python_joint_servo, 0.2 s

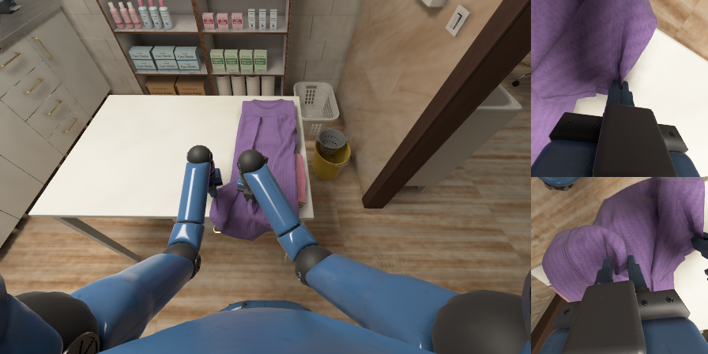R joints -31 24 85 -1 -107 -134, 511 45 862, 5 2 -100, 26 97 3, 30. L joints -1 21 81 0 -102 -165, 565 208 815, 1 0 -100, -24 97 0, 4. Torso joints 667. Base. Head 0 55. Camera 102 0 1582, 57 0 -82, 0 -100 0
right.servo_j([-0.547, 0.419, 1.490, -0.009, -1.860, -2.336])
right.gripper.move(0.030)
left.servo_j([-0.017, 0.368, 1.418, -0.001, -1.778, -2.880])
left.gripper.move(0.004)
torso.move(0.667)
base.move(0.000, 0.000, 0.000)
head.move(-0.002, 0.960)

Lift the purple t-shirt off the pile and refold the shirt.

right.servo_j([-0.547, 0.400, 1.568, -0.012, -1.869, -2.302])
left.servo_j([-0.017, 0.368, 1.412, -0.002, -1.772, -2.879])
